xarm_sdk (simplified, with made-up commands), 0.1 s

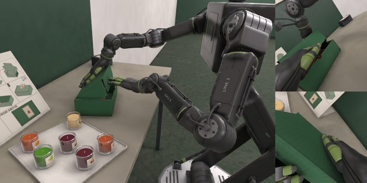R 574 -35 858, -23 -1 -97, 95 22 -22, 28, tips 53 105 74, 27 144 96, 5 153 102, -18 145 98, -40 123 85. L 437 42 847, 38 -28 -88, -71 52 -47, 28, tips 55 -104 75, 26 -141 100, 4 -153 102, -13 -148 94, -40 -122 85. Base. Camera 294 870 1257, 10 -90 -42, -99 -12 2
right.set_servo_cartesian([574.0, -34.6, 858.0, -167.2, -2.3, 102.3])
right.set_gripper_position(252)
right.move_thumb(52.8, 104.8, 74.2)
right.move_index(26.6, 143.6, 96.4)
right.move_middle(4.6, 153.0, 101.7)
right.move_ring(-17.6, 145.0, 97.7)
right.move_little(-39.8, 123.0, 84.8)
left.set_servo_cartesian([437.3, 41.9, 846.5, -152.0, -0.1, -126.0])
left.set_gripper_position(251)
left.move_thumb(55.2, -103.8, 74.6)
left.move_index(26.5, -141.1, 100.1)
left.move_middle(4.4, -153.3, 102.1)
left.move_ring(-13.0, -147.8, 93.9)
left.move_little(-39.6, -122.2, 85.4)
base.move(0.0, 0.0, 0.0)

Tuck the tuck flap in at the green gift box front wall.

right.set_servo_cartesian([573.7, -33.7, 847.1, -171.6, -2.1, 102.9])
right.set_gripper_position(274)
right.move_thumb(57.7, 102.4, 75.4)
right.move_index(27.7, 142.7, 97.4)
right.move_middle(4.6, 152.4, 102.4)
right.move_ring(-17.6, 144.9, 97.7)
right.move_little(-39.8, 122.2, 85.2)
left.set_servo_cartesian([435.2, 43.7, 836.2, -155.6, -0.3, -125.7])
left.set_gripper_position(254)
left.move_thumb(55.4, -103.7, 74.7)
left.move_index(26.8, -143.9, 96.0)
left.move_middle(4.4, -153.6, 101.7)
left.move_ring(-18.0, -144.0, 98.8)
left.move_little(-39.8, -122.5, 85.0)
base.move(0.1, -0.1, 0.0)
